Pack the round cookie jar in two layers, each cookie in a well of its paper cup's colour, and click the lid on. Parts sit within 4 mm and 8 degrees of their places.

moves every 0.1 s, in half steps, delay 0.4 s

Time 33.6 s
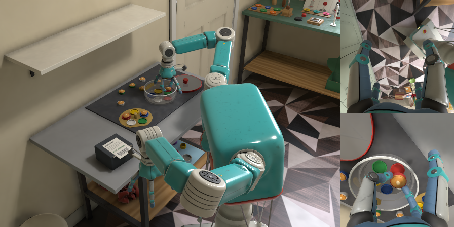C535 R496750664500600499440499420031t500478623i582500619m500523623r419500618e567687679 L484732475500600500494500600126t500573623i573500623m500427623r427500623e520671413

R502522501t500504498i499500500m500494498r500500501
R502512501t500501500i499500500m500498500r500500501
R501504498t500499500i501500500m500501500r501500500
Rt500498500i501500500m500502500r501500500
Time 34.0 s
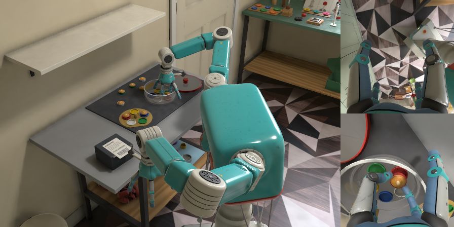C535 R495758665500600499440499420031t500478623i582500619m500523623r419500618e565687679 L484732475500600500494500600126t500573623i573500623m500427623r427500623e520671413

R500500500t500497500m500503500
R502494501t500496500m500504500
R502484501500502500500t500495500i507500496r492500495
R492464503500506500500i509500494m500503500r489500493e501506503
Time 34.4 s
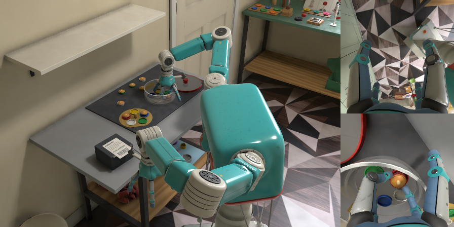C535 R495760665500600499440499420034t500477623i582500619m500524623r419500619e564686679 L484732475500600500494500600126t500573623i573500623m500427623r427500623e520671413

R478446505500512500500i511500492r489500492e491508505
R448438515500526500500i507500495r492500494
R420444523500544500500i506500495r494500496
R395464526500556500500
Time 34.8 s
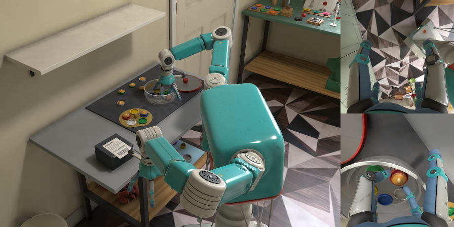C535 R495757665500600499439500421043t500472623i587500616m500528623r413500615e565687679 L484732475500600500494500600126t500573623i573500623m500427623r427500623e520671413

R387486529502560501500
R384496532502562501500
R384502532502564501500i501500499
R384514532501562503500
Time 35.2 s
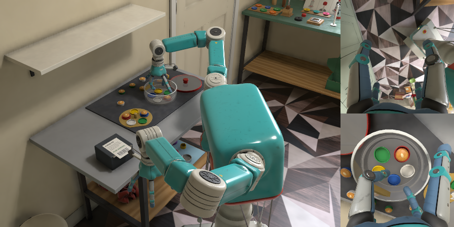C535 R479746669500600499418500442045t500471623i595500610m500529623r404500609e551687681 L484732475499600500494500600126t500573623i573500623m500427623r427500623e520671413

R387528531501560503500e388518465
R404536528502554501500
R424532523502542501500i502500498
R453524515502528501500
